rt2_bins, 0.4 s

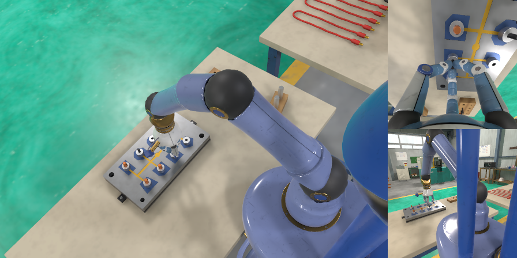R 509 88 929, 0 -1 -100, 91 -41 0, 2, tips 0 -8 146, 8 5 146, -9 5 147. Base. Camera -5 428 1965, 41 -36 -84, -76 -64 -10

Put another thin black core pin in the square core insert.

0 128 128 121 128 128 128 255 128 128 128 128 128 128 128 127 127 128 128 128
